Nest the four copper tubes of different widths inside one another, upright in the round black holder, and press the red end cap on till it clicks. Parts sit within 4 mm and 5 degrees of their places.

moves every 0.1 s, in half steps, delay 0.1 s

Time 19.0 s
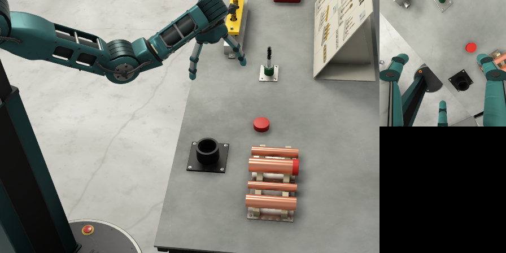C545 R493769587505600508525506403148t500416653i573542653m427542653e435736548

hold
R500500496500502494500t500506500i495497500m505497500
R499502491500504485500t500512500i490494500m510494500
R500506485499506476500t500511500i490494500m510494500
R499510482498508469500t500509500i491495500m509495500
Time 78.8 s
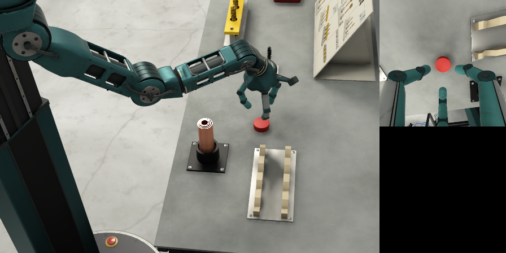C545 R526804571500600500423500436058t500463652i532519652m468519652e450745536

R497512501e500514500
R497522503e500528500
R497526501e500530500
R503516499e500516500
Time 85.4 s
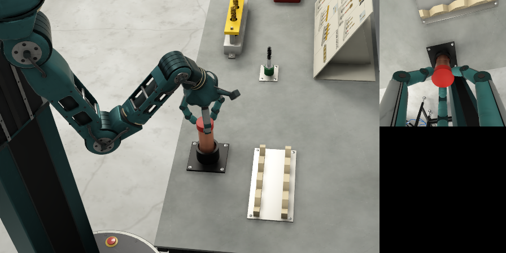C545 R485788543501600500423500436042t500471652i526515651m475514652e419770520

hold
R500506500
R500512500
R500516500
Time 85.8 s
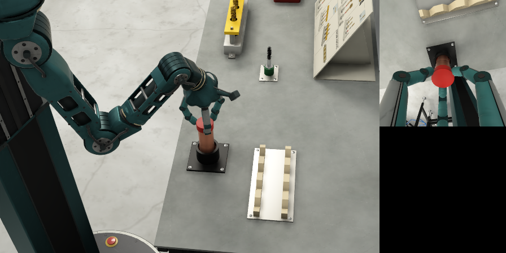C545 R485788543501600500423501436042t500471652i526515651m475514651e419770520

R500520500
R500522500
R500524500m516491494
Ri484491494m517490493
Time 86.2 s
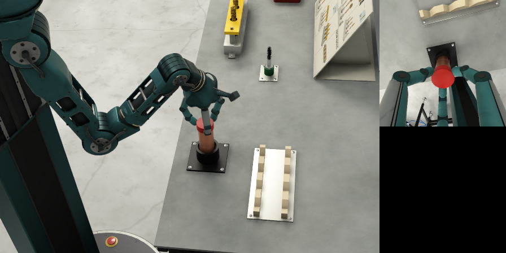C545 R485789543502600500423502436042t500471651i526515651m475514651e419771520

Rt500513495i483490493
R501524498m518490492
Ri482490493
R500522500t500515495i480488492m521488491
R498514499t500517494i479488491m522487490
R498504499i478487490m523487490
R500498500
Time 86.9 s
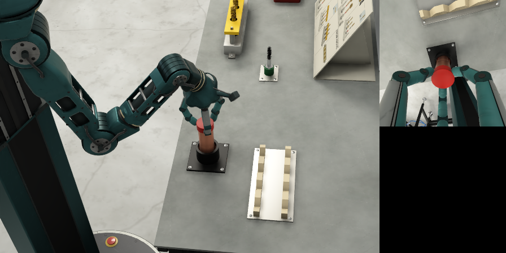C545 R485789543502600500423501436041t500471651i525515651m475514651e419771520

R500494500
R499490497
R500490496t500516494i479488491m521488490
Rt500515494i481489491m520488490
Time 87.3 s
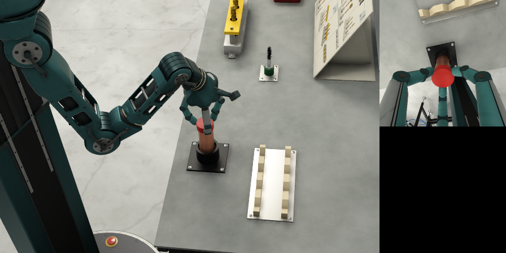C545 R485788543501600500423500436042t500471651i525515651m475514652e420770520

Rt500514495i482490492m519489491
Rt500513496i483490493m518490492
Ri484491493m517490492
Rt500512496m516491493
R500498500t500511496i486492494m515491494
R500502500t500510496i487492495m514492494
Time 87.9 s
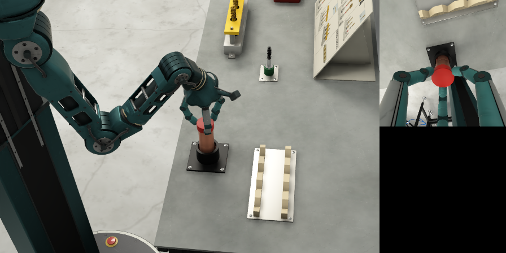C545 R485788543501600500423500436042t500471652i526515652m475514652e420770520

R498502499i487493495m513492494
Rt500507498i491495497m510494496
R498500499t500502499i497498499m504498499
Rt500499500i501500500m499500500
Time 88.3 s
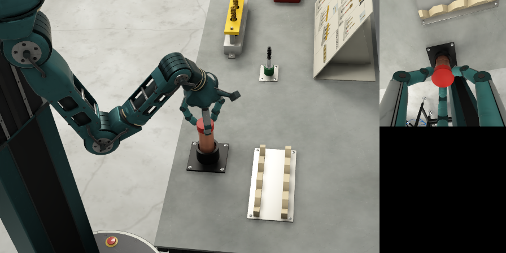C545 R485788543501600500423501436044t500470652i526515652m474515652e419770520

Rt500499500
Rt500498500i501501500m499501500
R500502500t500498500i502501500m498501500
Rt500494500i505503500m494503500
Ri505503500
hold
Rt500498500m498501500
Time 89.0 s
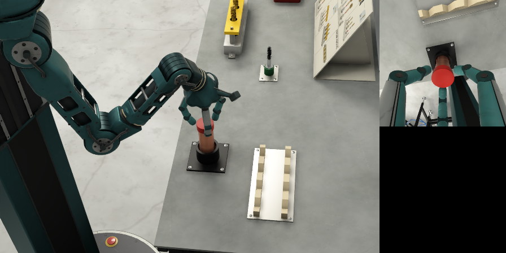C545 R485789543501600500423500436057t500463652i532518652m468518652e419770520

R500498500
R500488500
R500476500
R500462500
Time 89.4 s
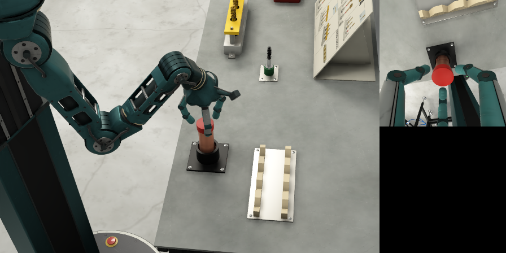C545 R485786543501600500423501436060t500462652i533519652m467519652e421770521

R500448500501500498500
R502436501503500488500
R508430501505500478500
R514432502505500474500
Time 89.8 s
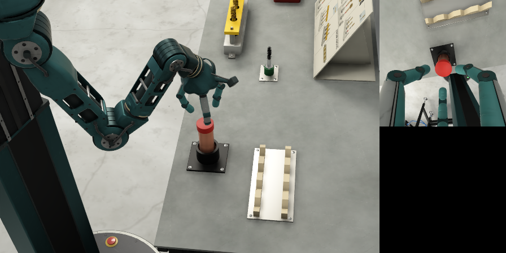C545 R486773543510599502424509436060t500462652i533519652m467519652e426768522

R520436504504500476500
R522448505502500479500
R523460503502500486500
R516476503502500490500
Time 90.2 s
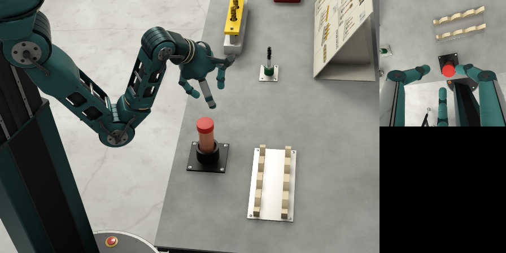C545 R491761544525597504426522436060t500462652i533519652m467519652e430766523

R510486502
R504494500501500498500
hold
hold
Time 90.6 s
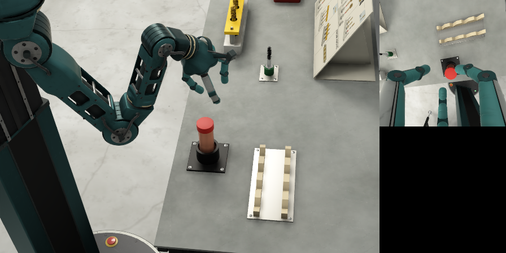C545 R492759544528596505426524437060t500462652i533519652m467519652e432765523

hold
hold
hold
hold
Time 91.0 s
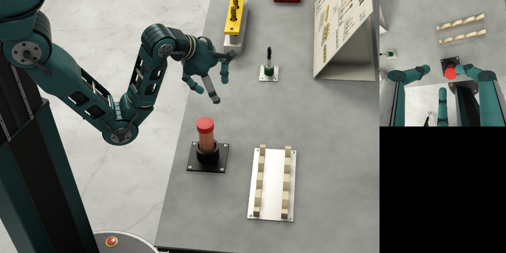C545 R492759544527596505426524437060t500462652i533519652m467519652e432765523

hold
hold
hold
hold
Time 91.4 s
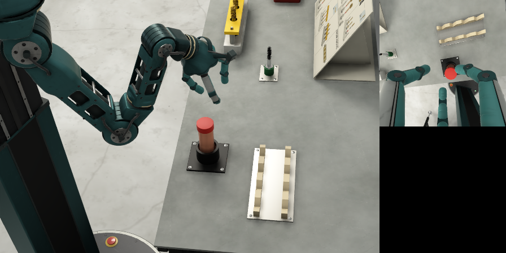C545 R492759544527596505426524437060t500462652i533519652m467519652e431765523

done
